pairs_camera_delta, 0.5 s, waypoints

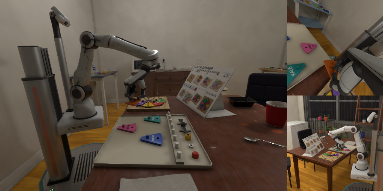R -51 33 853, 5 97 24, -94 12 -30, 1, tips 24 48 154, 26 76 157, 9 64 89, -14 61 79, -31 60 72. Base. Camera 336, -4 -96 -26

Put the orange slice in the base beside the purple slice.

position x=+19 y=-19 z=+110 rotation rx=+3.1 ry=+33.5 rz=+9.1 grip=-1 thumb thumb_x=+1 thumb_y=+8 thumb_z=-3 index index_x=+1 index_y=-8 index_z=-4 middle middle_x=+0 middle_y=+0 middle_z=+0 ring ring_x=+0 ring_y=+0 ring_z=+0 little little_x=+1 little_y=+0 little_z=+0 | base forward=+0 left=+0 turn_left=+0.0
